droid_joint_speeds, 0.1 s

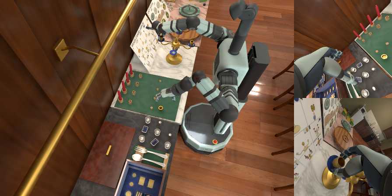R joints 125 -14 -19 71 28 -68 85, 551 -324 222, -1 0 -100, -40 -92 0, 42, tips 12 12 104, 20 67 106, 5 67 105, -9 34 54. L joints 170 70 47 115 84 -11 -50, 423 371 354, 0 0 -100, -100 -1 0, 81, tips 13 10 103, 18 -89 104, 3 -89 105, -11 -90 102. Torso joints 716. Base. Camera 388 1034 1344, 12 -55 -83, -98 -19 -2

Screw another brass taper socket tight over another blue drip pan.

[0.63, 0.04, 0.33, 1.14, -0.32, 1.75, -1.22, 0.48, 0.000, 0.000, 0.000, 0.000, 0.000, 0.000, 0.000, 0.000, 0.000, 0.000, 0.000, 0.000, -0.01, 0.02, -0.01, 0.01, -0.01, 0.02, 0.00, 0.00, 0.000, 0.000, 0.000, 0.000, 0.000, 0.000, 0.000, 0.000, 0.000, 0.000, 0.000, 0.000, 0.008, 0.000, 0.000, 0.00]
